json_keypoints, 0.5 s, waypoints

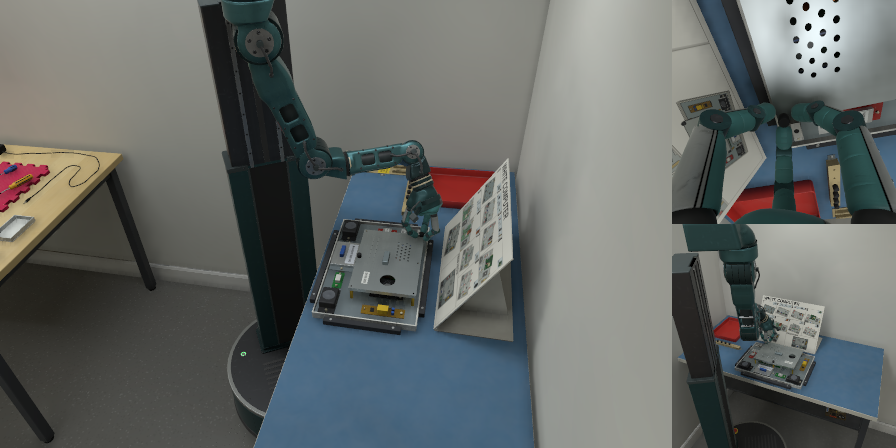R 187 377 70, -1 -1 -100, -96 -29 1, 18, tips 0 -19 151, 16 9 151, -13 8 150. Base. Camera 1258 -175 1043, -76 21 -62, 30 95 -5
{"arm": {"points": [188.1, 378.4, 189.6, 205.4, 382.5, 69.4, 168.6, 371.5, 69.8], "thumb": [0.0, -19.3, 151.5], "index": [15.6, 9.0, 151.2], "middle": [-13.2, 7.6, 150.2]}, "base": [0.0, 0.0, 0.000]}

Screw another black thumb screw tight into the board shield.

{"arm": {"points": [187.9, 377.5, 190.1, 195.0, 394.4, 70.0, 180.0, 359.8, 70.2], "thumb": [0.0, -14.4, 152.3], "index": [13.7, 7.5, 151.9], "middle": [-17.3, 9.7, 152.1]}}
